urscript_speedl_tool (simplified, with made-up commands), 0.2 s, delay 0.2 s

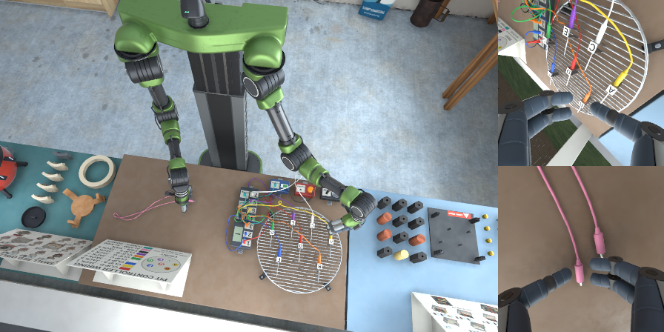R -314 1527 500, 2 98 18, 9 -18 98, 22, tips 0 -20 129, 12 19 131, -12 19 131. L 351 1341 295, -55 79 -27, 80 59 12, 22, tips 0 20 129, 12 -19 131, -12 -19 130. Base. Camera 2389, 0 91 41, 100 0 0

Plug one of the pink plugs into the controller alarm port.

right: speedl(in_tool([-0.004, -0.004, 0.022, 0.00, 0.00, 0.00]), a=5)
right: rq_move(209)
right: set_thumb([0.000, 0.000, 0.000])
right: set_index([0.000, 0.000, 0.000])
right: set_middle([0.000, 0.000, 0.000])
left: speedl(in_tool([0.000, 0.000, 0.000, 0.00, 0.00, 0.00]), a=5)
left: rq_move(210)
left: set_thumb([0.000, 0.000, 0.000])
left: set_index([0.000, 0.000, 0.000])
left: set_middle([0.000, 0.000, 0.000])
set_base([0.000, 0.000, 0.00])
